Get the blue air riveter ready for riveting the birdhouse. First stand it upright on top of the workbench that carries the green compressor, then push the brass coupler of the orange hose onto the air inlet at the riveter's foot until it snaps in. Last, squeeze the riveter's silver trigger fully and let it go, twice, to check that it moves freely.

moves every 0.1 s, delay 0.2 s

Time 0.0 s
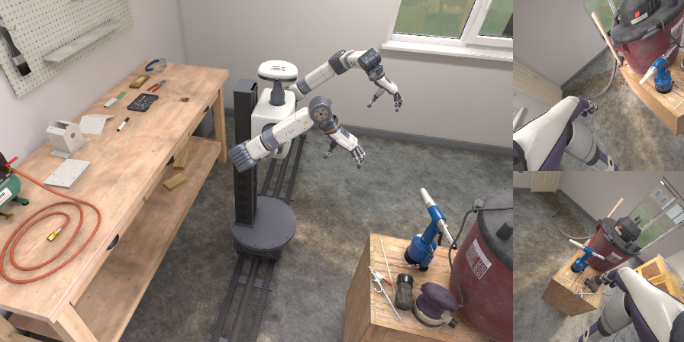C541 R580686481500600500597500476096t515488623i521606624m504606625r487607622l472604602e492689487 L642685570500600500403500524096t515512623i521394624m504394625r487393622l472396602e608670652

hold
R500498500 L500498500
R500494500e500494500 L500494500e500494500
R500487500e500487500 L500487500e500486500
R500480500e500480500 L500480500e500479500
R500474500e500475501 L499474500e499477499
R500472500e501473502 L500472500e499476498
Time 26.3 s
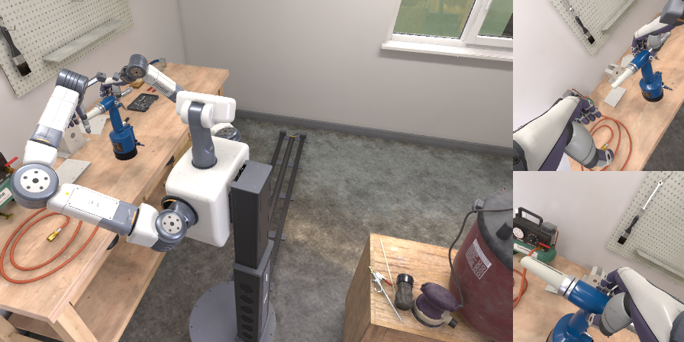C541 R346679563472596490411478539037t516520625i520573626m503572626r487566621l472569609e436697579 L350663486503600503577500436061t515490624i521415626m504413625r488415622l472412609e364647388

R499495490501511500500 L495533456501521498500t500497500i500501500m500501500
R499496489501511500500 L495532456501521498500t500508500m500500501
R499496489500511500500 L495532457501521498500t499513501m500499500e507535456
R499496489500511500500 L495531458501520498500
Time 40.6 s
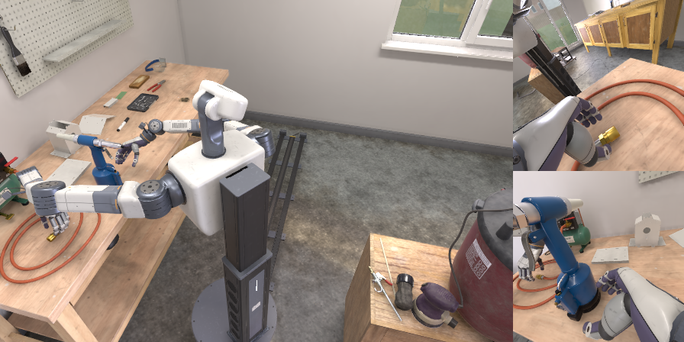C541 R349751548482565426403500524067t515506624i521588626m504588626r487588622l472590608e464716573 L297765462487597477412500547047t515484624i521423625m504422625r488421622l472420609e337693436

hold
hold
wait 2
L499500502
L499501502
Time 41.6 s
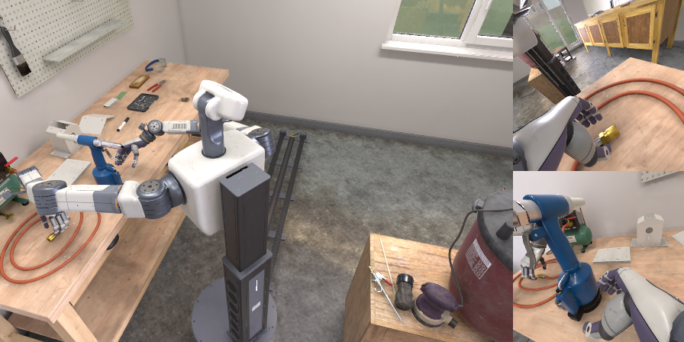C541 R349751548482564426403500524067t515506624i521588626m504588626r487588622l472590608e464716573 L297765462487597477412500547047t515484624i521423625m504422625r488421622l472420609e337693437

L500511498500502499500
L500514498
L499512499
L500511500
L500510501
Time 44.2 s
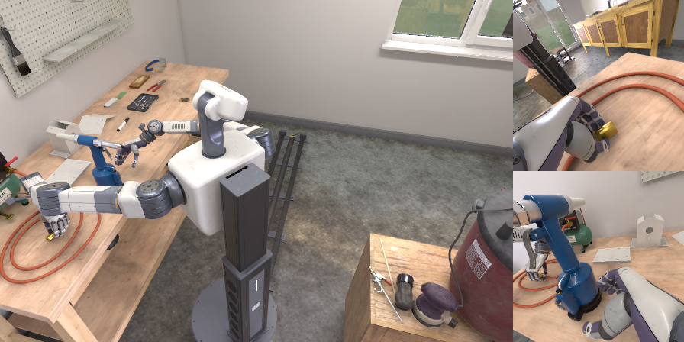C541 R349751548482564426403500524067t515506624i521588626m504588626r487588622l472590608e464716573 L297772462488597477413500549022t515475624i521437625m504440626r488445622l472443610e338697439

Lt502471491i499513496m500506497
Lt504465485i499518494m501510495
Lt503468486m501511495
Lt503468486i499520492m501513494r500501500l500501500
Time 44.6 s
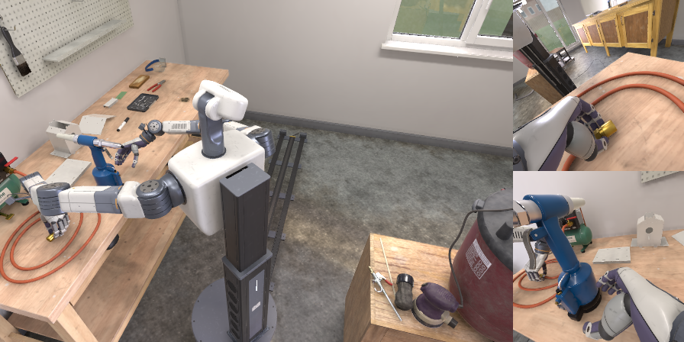C541 R349751548482564426403500524067t515506624i521588626m504588626r487588622l472590608e464716573 L297772462488597477413500549016t516470624i521437625m504439625r488443622l472441610e338697440

hold
Lm500514494
hold
hold
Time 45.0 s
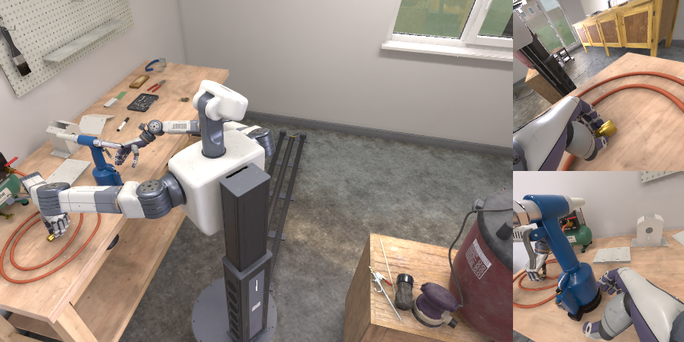C541 R349751548481564426403499524067t515506624i521588626m504588626r487588622l472590608e464716573 L297772462488597477413500549016t516469624i520437625m504439625r488444622l472442610e338697440

hold
Rt505503501i500503499
Rt529517500i501518496m500510501r500505500l500501500
Rt551543488i503534489m500529498r499516499l497507498
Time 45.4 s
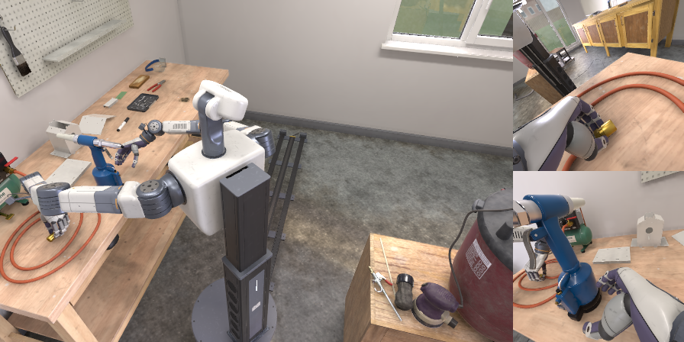C541 R349751548481564426403500524067t516506624i521588625m504588626r487588622l472590608e464716573 L297772462488597477413500549016t516469624i519437625m503440625r488444622l472442610e338697440

Rt551565469i504544479m501550487r497537492l493519491
Rt522574455i504532481m501551478r496543484l491523485
Rt492560460i502517487m501535479r497533482l491526478 Lt502468486
Rt483535476i501508492m500512490r498517488l494516484
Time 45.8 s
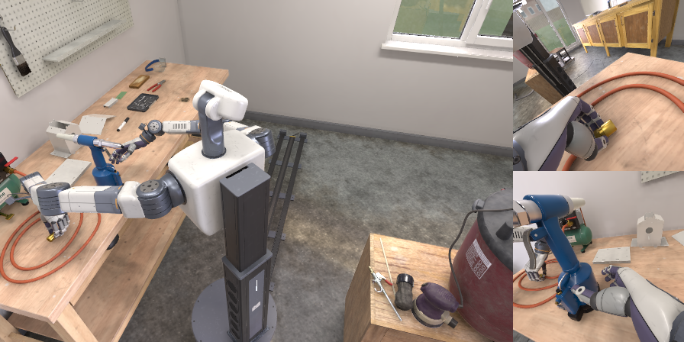C541 R349751548481564426403500524052t576569598i525633607m504637616r485623615l466607601e464716573 L297772462488597477413500549016t516469624i519437625m503440625r488444622l472442610e338697439

Rt491511492i499501500m500500499l497509490
Rt496495506i494479516m499476516r500493506l499501498
Rt494479513i491445528m499431517r502453518l502480513
Rt483466513i492421521m501403484r506412497l510440511
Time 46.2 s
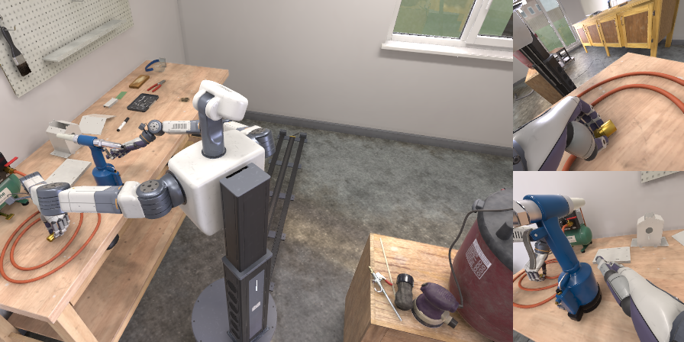C541 R349751548481564426403499524019t560598579i522628612m504636616r483634608l461619590e464716573 L297772462488597477413500549016t515469624i519437625m503440625r488444622l472442610e338697439

Rt471457503i497431506m503422456r507414459l515422483
Rt470462496i500459497m503463454r504450446l512443460 Lt501468486
Rt480476494i501487497m501492477l509477464
Rt488487496i500497499m500499492l504497484
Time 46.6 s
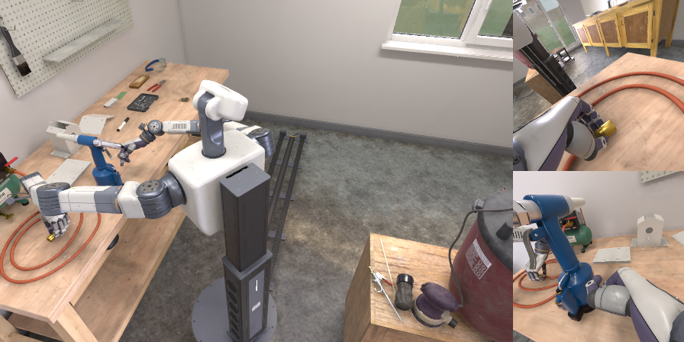C541 R350751548481564426403500524000t533557586i517551625m506545582r490541578l474541579e464716573 L297772462488597477413500549016t515469624i519437625m503440625r488444622l472442610e338697439

Rt495497497l502500494
R499501499t498499498l500500496 L500497500500498501500
R499502498t499500498 L500490500501494501500e499491496
R499503498l500500498 L500481500501489502500
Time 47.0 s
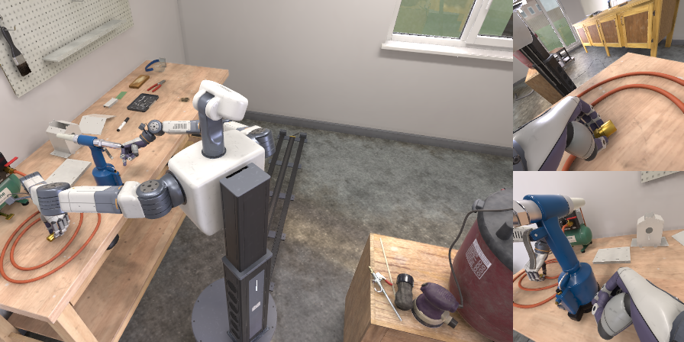C541 R349751548481564426403500524000t523544583i517547624m506544574r490540566l478538561e464716573 L297772462487596477412500547016t514469624i519438625m503440625r488444622l472442610e338697439

R500503497t499500498 L500473500500485503500
R500503497t499500498 L502472502500482503500
R499503497 L504477504500480503500
R499503497 L506485506500479503500
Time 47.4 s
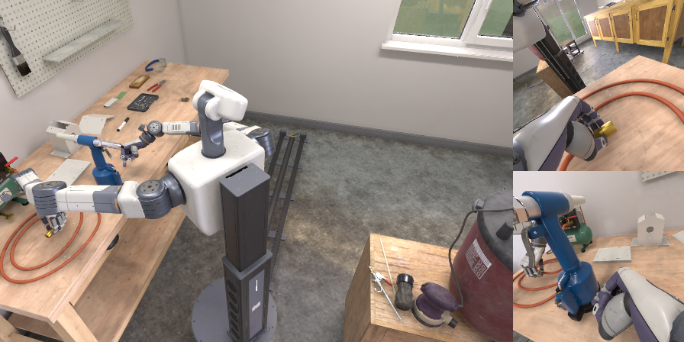C541 R349752547482564426403500524000t522544581i517547624m506544574r490540566l478538559e464717572 L297763462489596475405497531016t513469624i519438625m503440625r488444622l472442610e337692436

R499503497 L508492508499479503500
R499504497 L510497509499479503500
R499504497 L511498510499480503500
R499504497 L511498510499479503500i501519493r500505498e499495491
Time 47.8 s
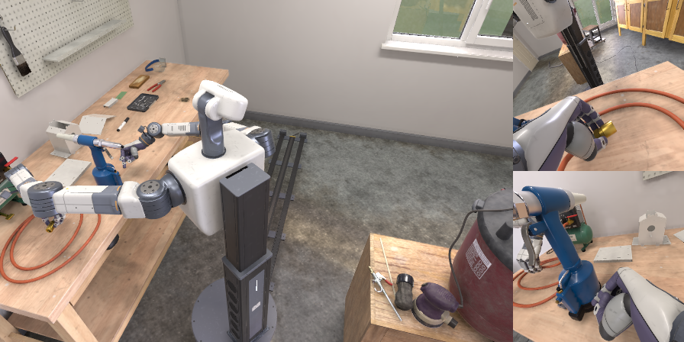C541 R349754546481564426403500524000t521544580i517547624m506544574r490540566l478538559e463718572 L300759465492596472400493503016t513469624i519438625m503440625r488444622l472442610e337691433

R500503497 L510498509499479502500e500497490
R500503497e499497501 L510498509499479502500e500497489
R500503498e499497501 L510498509499480502500t504468486i499518493r501503499
R499503498e498499499 L510497509498480502500
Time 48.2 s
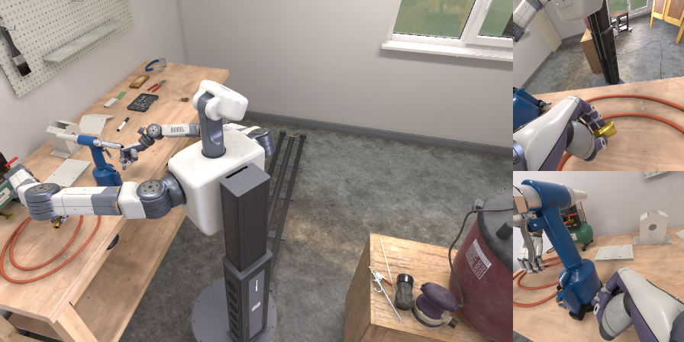C541 R349755545482564426403500524000t521544580i517547624m506544574r490540566l478538559e463718571 L304758468498595468404489475016t513470624i522439625m503440625r487444622l472442610e337690429

R499504497e498503498 L510498509498479501500
R499503497 L510498508499479501500
R499503497 L510499508499479501500
R500503497 L509499507499479501500
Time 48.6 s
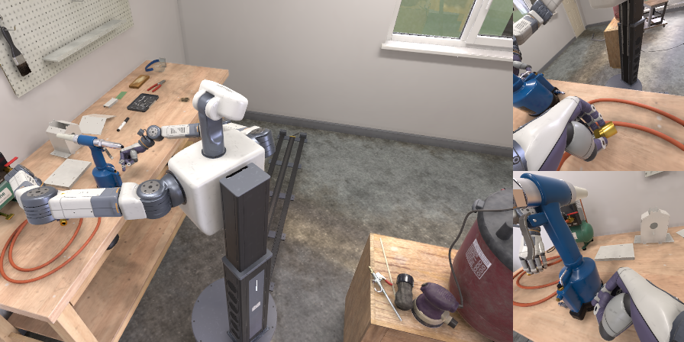C541 R348757544482564426403500524000t521544580i517547624m506544574r490540566l478538559e462718571 L309758472505594466415486450016t513470624i522439625m503440625r488444622l472442610e337690424

R500504497 L510499508499479500500t505467486i498517494r500504498
R500504497 L510499508499479500500
R499503497 L510500508499479500500
R499503497 L509500507499479500500
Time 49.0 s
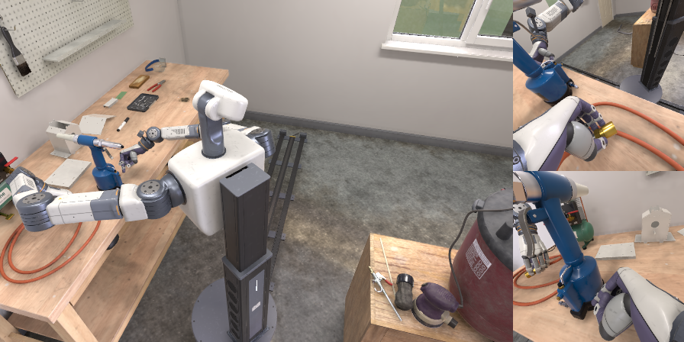C541 R348758543482564426403500524000t521544580i517547624m506544574r490540566l478538559e462719570 L313757475514593467432485428016t513470624i522439625m503440625r487444622l472442610e338690417

R499503497 L509500507499479499500e504497482
R499504497 L510500507500479499500t506467486i498517493e504496482
R499503497500499500500 L510501507500479499500e505496481
R499504497 L509501505500479499500
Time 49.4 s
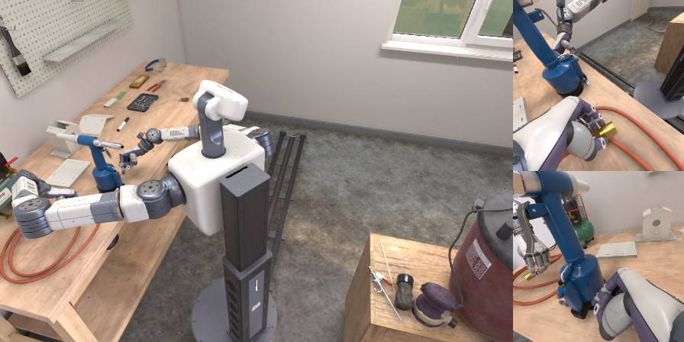C541 R347759542482564426403500524000t521544580i517547624m506544574r490540566l478538559e462720570 L317758479524593472458484411016t513470624i522439625m503440625r487445621l472442610e339689411

R499503497 L509501505500479499500
R499504497 L509501505501479499500
R500503497 L509501505501479500500
R500503497 L509502504501479500500
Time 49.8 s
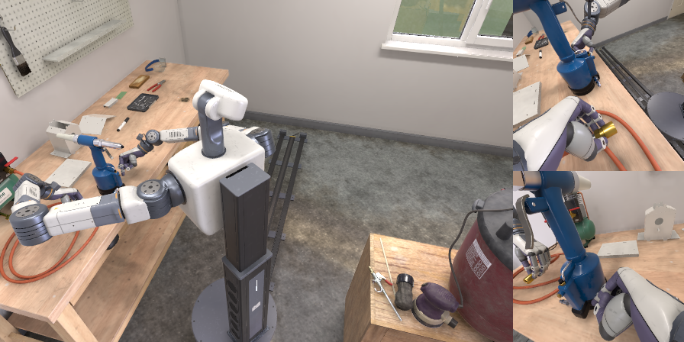C541 R347761541482564426403500523000t521544580i517547624m506544574r490540566l478538559e461720569 L321758481532593479481485403016t513470624i521439625m503440625r487445621l472442610e341689403

R500503498 L509502504502479499500t507467486
R499503498 L509502504502478499500
R499503498 L509502503502478499500
R499502497 L509502503502479500500
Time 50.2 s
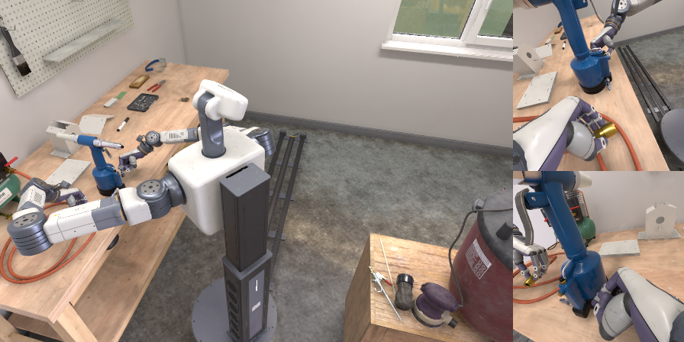C541 R347762539482564426403500523000t521544580i517547624m506544574r490540566l478538559e461721568 L325759483537593492513487402016t514470624i521439625m503440625r487445621l472442610e345689395

R500502498 L509502503502479500500
R500502497 L509503504502479500500i499518492m502513493
R500502498 L509503504502479500500
R500502498 L510503503502478500500
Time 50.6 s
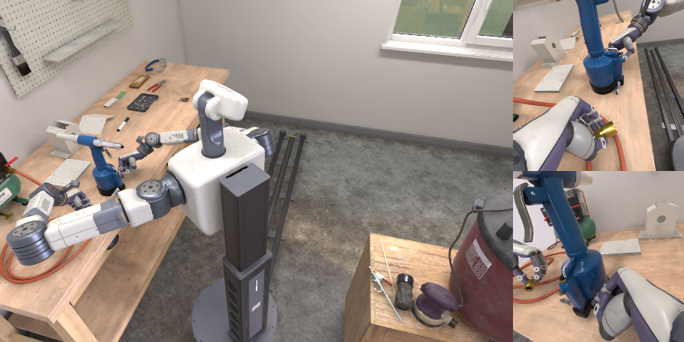C541 R347763539482564426403500523000t521544580i517547624m506544574r490540566l478538559e460722568 L328760485538593504536489407016t514470624i521439625m504440625r487445621l472442610e348689388

R499502498 L510503503503478500500
L510503503503478501500t508466485i498517493m499512494r500503499
R500502498 L510503504503479501500
R500502498 L509504505502480501500
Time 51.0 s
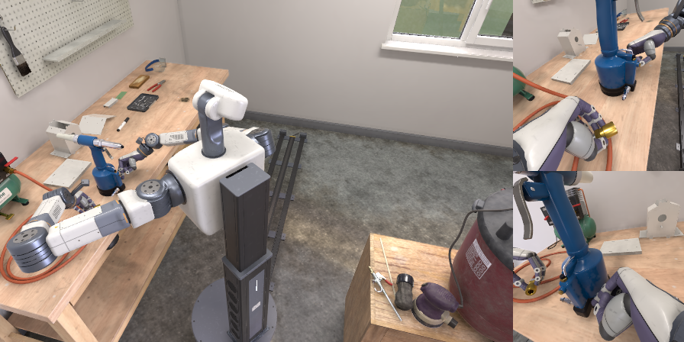C541 R346764538482564426403500523000t521544580i517547624m506544574r490540566l478538559e460722567 L332761487533592519564493423015t514471624i521440624m504441625r487445621l472442610e351690383

R500502498500500499500 L508505507502481500500
R499501498 L507505509502483501500m502513494r500501500
L506505511502484501500
R500501499 L505506512502486501500
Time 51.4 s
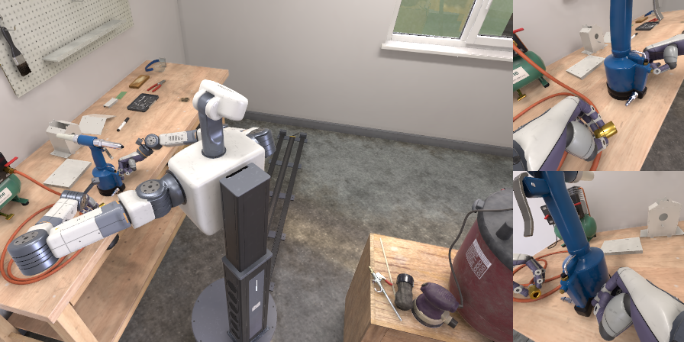C541 R346764537483565426403500523000t521544580i517547624m506544574r490540566l478538559e460722567 L335763490527592528579495439015t514471624i520440625m504441625r487445621l472442610e351690383

R500501499 L504506513502486501500m500513494r501500500
R500502499 L504506514501486501500e487500520
L504506514501486501500
R500501499 L503506513501487501500r500502499
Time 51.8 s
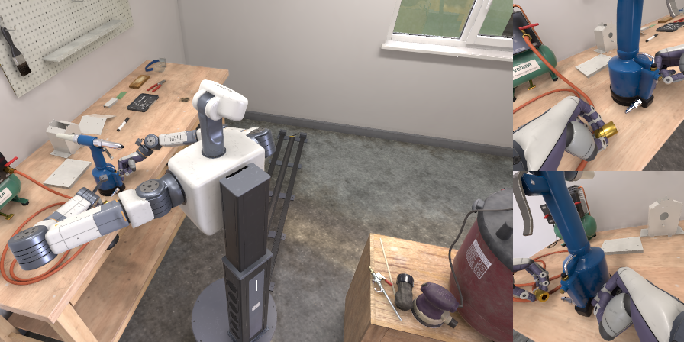C541 R346765537483565426403500523000t521544580i517547624m506544574r490540566l478538559e460722567 L336766495520592534589498454016t514471624i521440625m505440625r488444622l472442610e348691389

R500501498 L503506511501489501500
L503503508501492501500
hold
hold
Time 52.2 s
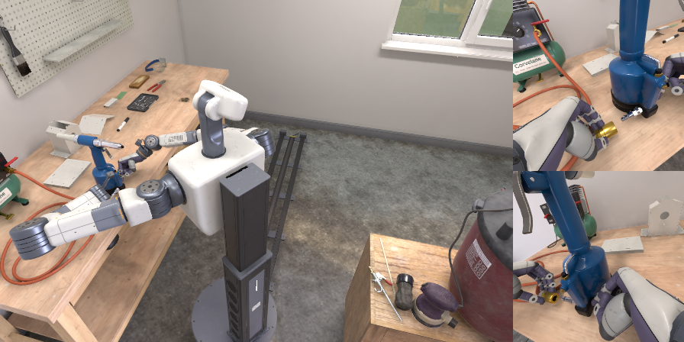C541 R346765536483565426403500523000t521544580i517547624m506544574r490540566l478538559e460723567 L337768500513592538594500467016t514471624i521440625m505440625r487445621l472442610e344692397

hold
L500500502
L499500505
L499500506
L499499506499499500500
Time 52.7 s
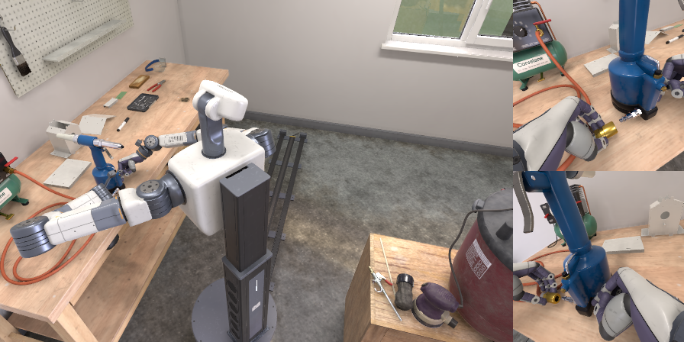C541 R346765536483565426403500523000t521544580i517547624m506544574r490540566l478538559e460723567 L337768501513592538595500468016t514471624i521440625m505440625r487445621l472442610e343692398

L499499506
L500499506
L500500506t509466485r500502499
L501500506
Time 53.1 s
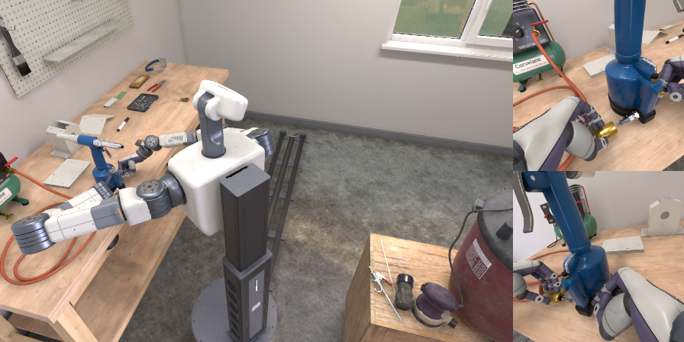C541 R346765536483565426403500523000t521544580i517547624m506544574r490540566l478538559e460723567 L337767503512592538595500468016t514471624i521440625m505440625r487445621l472442610e342693401

L502500506
R500500499 L502500506
L502500506
R499500498 L502500506
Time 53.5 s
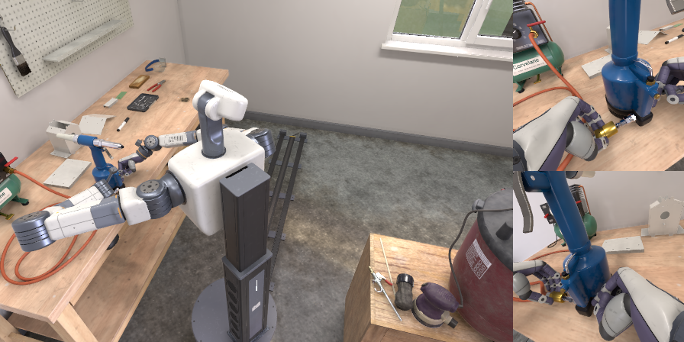C541 R346765536483565426403500523000t521544580i517547624m506544574r490540566l478538559e460723567 L338768506512592538595500468016t515471624i521440625m505441625r487445621l472442610e341693404

L502500507500500500500
R499500499 L503499509
R500501498 L504499511
R500501496 L504499512
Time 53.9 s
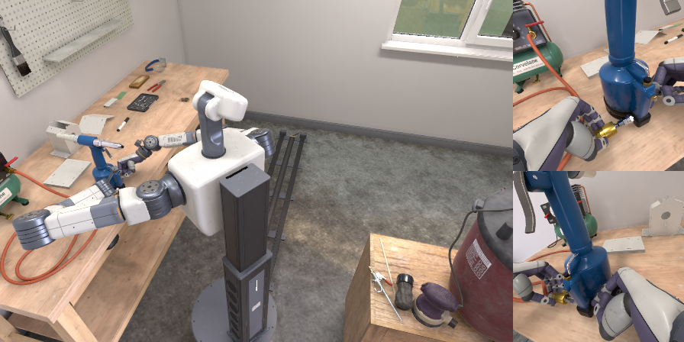C541 R346765536483565426403500523000t521544580i518546624m506544574r490540566l478538559e459723566 L338768507512592537595500468016t513471624i521440625m505440625r487444621l472442610e341693406

R500502494i500503501 L504499512
R499503492 L505499512t513465485i500516494r501505498
R499504490 L505499513
R499504489 L504500512t514464484i499515494
